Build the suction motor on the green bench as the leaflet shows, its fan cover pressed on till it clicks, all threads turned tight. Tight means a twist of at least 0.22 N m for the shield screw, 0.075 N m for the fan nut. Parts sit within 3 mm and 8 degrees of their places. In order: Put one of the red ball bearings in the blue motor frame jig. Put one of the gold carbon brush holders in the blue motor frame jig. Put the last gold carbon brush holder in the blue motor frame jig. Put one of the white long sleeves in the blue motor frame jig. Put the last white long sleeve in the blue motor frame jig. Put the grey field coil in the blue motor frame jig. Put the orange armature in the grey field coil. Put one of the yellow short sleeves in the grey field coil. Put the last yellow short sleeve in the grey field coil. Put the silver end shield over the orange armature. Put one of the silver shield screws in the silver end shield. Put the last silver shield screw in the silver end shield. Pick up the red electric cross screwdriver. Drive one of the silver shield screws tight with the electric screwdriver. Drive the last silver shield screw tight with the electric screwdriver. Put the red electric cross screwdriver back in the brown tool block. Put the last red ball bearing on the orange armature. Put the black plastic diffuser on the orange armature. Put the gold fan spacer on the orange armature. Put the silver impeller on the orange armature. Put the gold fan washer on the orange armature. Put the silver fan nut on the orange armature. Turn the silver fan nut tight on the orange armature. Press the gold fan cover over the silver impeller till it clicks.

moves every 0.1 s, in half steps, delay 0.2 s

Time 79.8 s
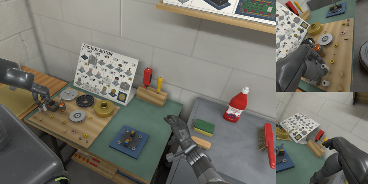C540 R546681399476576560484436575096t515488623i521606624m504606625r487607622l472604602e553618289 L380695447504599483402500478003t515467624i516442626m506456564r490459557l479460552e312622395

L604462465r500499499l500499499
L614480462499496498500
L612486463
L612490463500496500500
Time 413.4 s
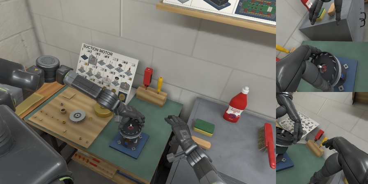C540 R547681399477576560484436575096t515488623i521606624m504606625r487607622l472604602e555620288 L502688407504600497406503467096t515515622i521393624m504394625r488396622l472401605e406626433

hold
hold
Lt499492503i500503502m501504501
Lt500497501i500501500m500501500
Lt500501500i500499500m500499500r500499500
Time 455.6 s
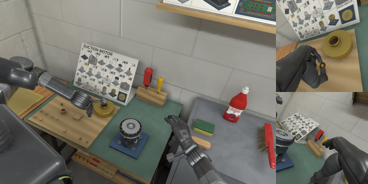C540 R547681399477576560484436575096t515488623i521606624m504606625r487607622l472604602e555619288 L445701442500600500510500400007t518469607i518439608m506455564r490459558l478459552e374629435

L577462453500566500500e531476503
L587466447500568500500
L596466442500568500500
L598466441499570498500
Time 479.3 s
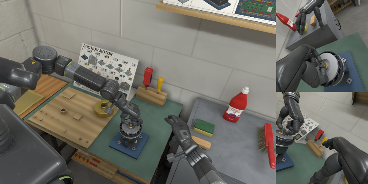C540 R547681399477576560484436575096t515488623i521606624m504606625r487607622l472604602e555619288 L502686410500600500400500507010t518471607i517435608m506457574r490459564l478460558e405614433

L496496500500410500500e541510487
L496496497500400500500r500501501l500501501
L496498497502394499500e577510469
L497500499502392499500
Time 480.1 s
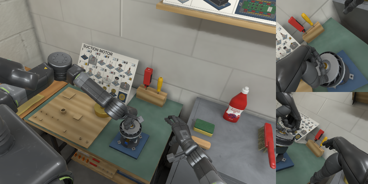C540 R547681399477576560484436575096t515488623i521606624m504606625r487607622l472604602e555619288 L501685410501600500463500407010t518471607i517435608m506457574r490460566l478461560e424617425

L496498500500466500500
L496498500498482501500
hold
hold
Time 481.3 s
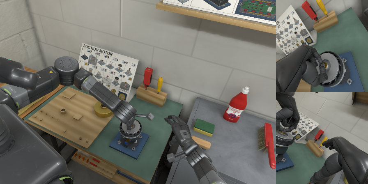C540 R547681399477576560484436575096t515488623i521606624m504606625r487607622l472604602e554619288 L501685409500600500485500401003t518466607i519440608m506457574r490460566l478461560e430619422

L500498500499620498500t500492496i501504497m500500497r500500497e410482540
L500498500499620498500i501505497m500500497l501499497
L502496499499604498500t500493498i501507497m500500497r500500497e446474518
L501496497499584498500m500500497r500500497l501500498
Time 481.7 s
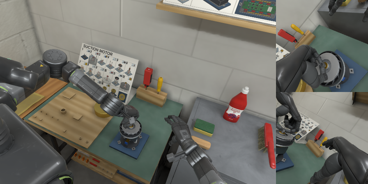C540 R547681399477576560484436575096t515488623i521606624m504606625r487607622l472604602e554619288 L501686410499600500424499435002t518466605i518442607m507456572r490460564l479461558e415615430

L500496496499572498500m500500497r500500497l500500498e488478502
L498496496499568498500i502508497m500500497r500500497l500500498
L498498496499564498500m500500497l500500498
L498498496499564498500m500500497r500499497l500499498e494548506
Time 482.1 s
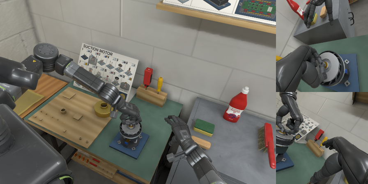C540 R547681399477576560484436575096t515488623i521606624m504606625r487607622l472604602e555619288 L501686410499600500400499492001t517465606i518442608m507456568r490460561l479460555e407611432

L499498494499564498500e496580505
L497498495498568501500i501508495m500499498r500499498l500499498e505600497
L495498496498580501500e525594486
L494500494498594501500
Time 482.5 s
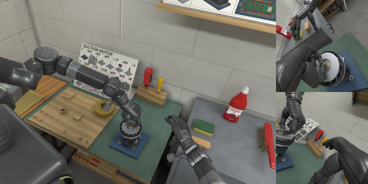C540 R547681399477576560484436575096t515488623i521606624m504606625r487607622l472604602e555619288 L502685410500600501407500536001t517465606i519442608m507456565r490459558l478459553e406618433

L496500493500606500500t502494497m500499499r500499499l500499499
L496500493500616500500
L494498494498608501500
L493498495498590501500r499499499e593490444
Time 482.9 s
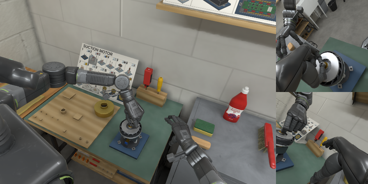C540 R547681399477576560484436575096t515488623i521606624m504606625r487607622l472604602e555619288 L503686410500600501445499583002t517465606i519442608m507455564r490459557l478459552e415632429

L492498498500566500500
L490498499501542502500
L491498500501522502500
hold
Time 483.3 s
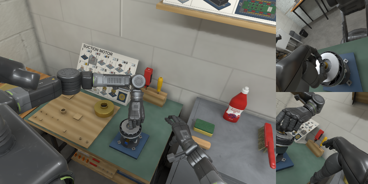C540 R547681399477576560484436575096t515488623i521606624m504606625r487607622l472604602e555619288 L503686408501600500505500600002t517465606i519442608m507455563r490458556l478458551e432631419

hold
L490498503501496502500t502495498
L490498503501490502500t501498499i500503498
L490498503500474500500t500501500i500499500
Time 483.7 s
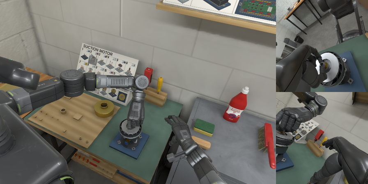C540 R547681399477576560484436575096t515488623i521606624m504606625r487607622l472604602e555619288 L503686408501600500515500599002t517465606i519442608m507455563r489458556l478458551e435631417

L493498504500456500500t500501500
L493498504500426500500t500502500i500498500e429506549
L496498505500404500500t501503500i500498499e407502556
L495498503500392500500t501504500i500496500
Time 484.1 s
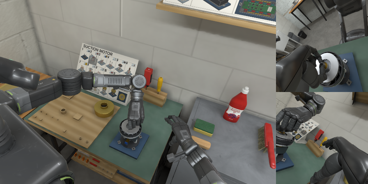C540 R547681399477576560484436575096t515488623i521606624m504606625r487607622l472604602e555619288 L502686409500600500499500600004t516466606i519441608m507455563r489458556l478458551e431632420

L496498502500392500500i499495500m500501505r500500503l501502503
L496496500499398498500i499497500m500502507r500501504l500501503e424470533
L496496500499408498500m500502507r501502507l500501504
L496496500499418498500i499500500m500500506r500500504l500501502e463444516
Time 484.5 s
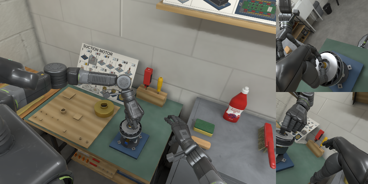C540 R547681399477576560484436575096t515488623i521606624m504606625r487607622l472604602e555619288 L502686410499600501436499577010t517470606i519437608m507455564r489458556l478458551e413631430

L497498499499426498500m500500504r500500504l501502504
L496496500501430497500r500500502e496442502
L495496498499432498500m500500502r500500502l501501503
L495498498500430500500r500500502
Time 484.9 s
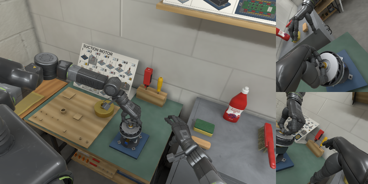C540 R547681399477576560484436575096t515488623i521606624m504606625r487607622l472604602e555619288 L502686410499600500404499529010t517471606i518435608m507456573r490459563l478460556e405621433

L496500500500426500500l500500502
L498496501500418500500r500501501
L497496499499406498500e549512485
L496498497500396500500
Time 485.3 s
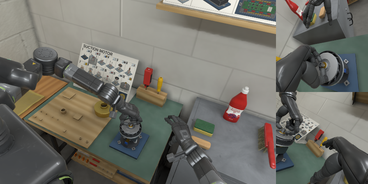C540 R547681399477576560484436575096t515488623i521606624m504606625r487607622l472604602e555619288 L501686410499600500402499481010t517471606i518435608m507456574r490459565l479461559e406617433

L496498497502392499500
L496498497501392502500e583514461
L495498498501394502500
L495498498501406502500
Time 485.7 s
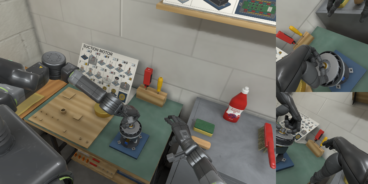C540 R547681399477576560484436575096t515488623i521606624m504606625r487607622l472604602e555620288 L501686410500600499435500424010t517471606i518435608m507456574r490460566l478461560e417620429

L494498497501424502500
L496498497501448502500e539510472
L497498499500470500500
L496500500500486500500
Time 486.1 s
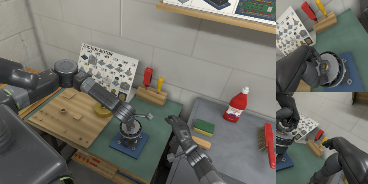C540 R547681399477576560484436575096t515488623i521606624m504606625r487607622l472604602e555619288 L501686409500600500494500400010t517471606i518435608m507456574r490460566l478461560e430624422

hold
hold
hold
L497498499500504500500t500495500i501505500
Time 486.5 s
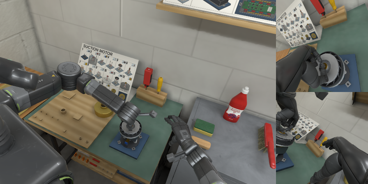C540 R547681399477576560484436575096t515488623i521606624m504606625r487607622l472604602e555619288 L500686409501600500508500400010t517471606i518435608m507456574r490460566l478461560e433624420

L497498499500510500500
L497498499500520500500i501505500
L498496501500532500500i500505500
L496496502500550500500t500501500i500502499
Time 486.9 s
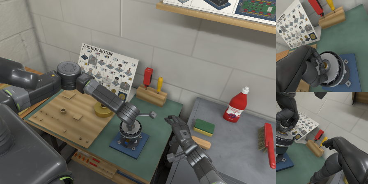C540 R547681399477576560484436575096t515488623i521606624m504606625r487607622l472604602e555619288 L501686409500600500503500400005t517467606i518439608m507456574r490460566l478461560e432624420

L496498502500568500500t500498498i500504497m500500498r500500498l501499498e455480530
L498498501500594500500t501494496i502506495m500500497r500500497
L501498502499612498500t501496498i501504498m500500497l501499497e417476544
L500498500499622498500m500500497r500500497l501500497
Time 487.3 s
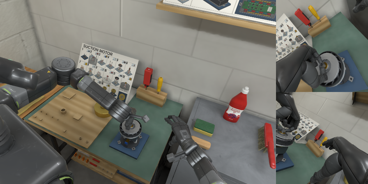C540 R547681399477576560484436575096t515488623i521606624m504606625r487607622l472604602e555619288 L501686410500600500465500406003t517467606i518442607m507456573r490460565l479461559e426622424

L500496500499620498500t500496498i500505498m500500497r500500497
L500496500499604498500m500500497l500500498e442476518
L500498500499584498500t499494498i501508497m500500497r500500497l500500498
L499496498499574498500m500500497l500500498
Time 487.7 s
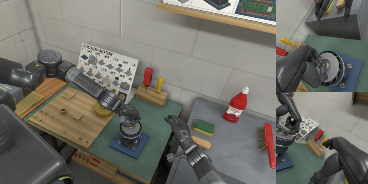C540 R547681399477576560484436575096t515488623i521606624m504606625r487607622l472604602e555619288 L501686410499600500408500461002t519466605i518442607m507456569r490460561l479461556e410618432

L499498498497570499500t500493497m500500497r500499497l500499498
L497496499499568498500i502508496m500500497l500499498
L499496498499568498500m500500497r500499498l500499498
L499496498500568500500e506568499
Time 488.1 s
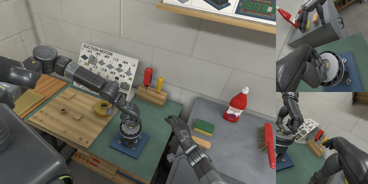C540 R547681399477576560484436575096t515488623i521606624m504606625r487607622l472604602e554619288 L502686410499600500401499511001t518465606i518442608m507456566r490459558l479460553e405614433

L499498498500576500500t500495498i500507497m500499498r500499499l500499499e518588492
L496498497500588500500t500494497i500508496
L496498497500600500500i501507497r499499499
L498498496500612500500t500496498r499499499
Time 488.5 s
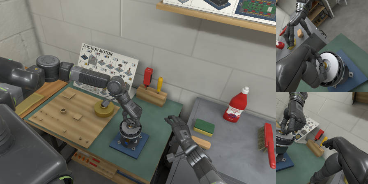C540 R547681399477576560484436575096t515488623i521606624m504606625r487607622l472604602e555619288 L502686409499600500418500557001t518465606i518442608m507456563r490459557l478459551e406625433

L498498496499616498500t501495498
L495498496499602498500t501494497i501508495r500499500
L494498497500580500500t501493497e584488449
L495498498502554499500
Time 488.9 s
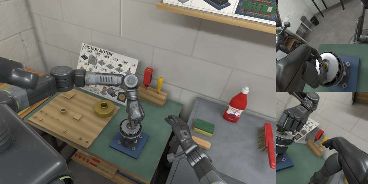C540 R547681399477576560484436575096t515488623i521606624m504606625r487607622l472604602e555619288 L502686409500600499479501598002t518466606i519443608m507455562r490458556l478458551e422632425

L496496500502534499500t500494498i501507497
L496496500502516499500t500497499i501505498
Lt500498499i501504498m500500501
Lm500500502r500500501l501500501
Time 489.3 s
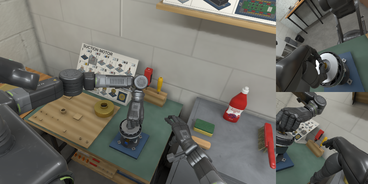C540 R547681399477576560484436575096t515488623i521606624m504606625r487607622l472604602e555619288 L502686408500600499514501599002t517466606i518443608m507455562r490457556l478458551e434631418

Lt501497498
Lt501496498i501505497
L496498500500498500500t500498499i500503498m500500499
L496498500500494500500t499500500i500500501r500500499l500500499
L496498502500482500500t500501500i500499500
L496498502500466500500t500502500i500498500
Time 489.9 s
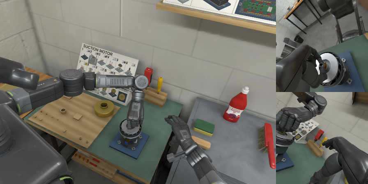C540 R547681399477576560484436575096t515488623i521606624m504606625r487607622l472604602e555619288 L502686408500600500514500599002t518466606i518442608m507455564r490457557l479458552e435630417

L496500502500438500500t501503500i500498499
L496498502500412500500t500504501i499497500e413504553
L496498502499398498500t500505500i499494499m500501505r500502503l500501501
L496496502499392498500t500502500i500496500m500500506r500502506l501502505
